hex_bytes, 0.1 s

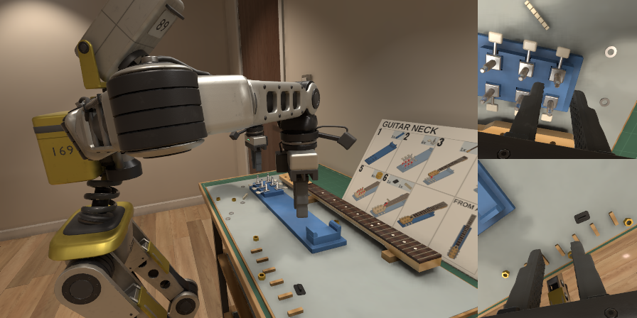R 104 238 495, 0 100 -1, -7 -1 -100, 29. L 46 294 983, 1 100 0, -27 0 96, 29. Base. Camera 402, -2 26 97, 100 8 0

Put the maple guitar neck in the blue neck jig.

800800800800800800BCD8028007DB800800800BCD800800800
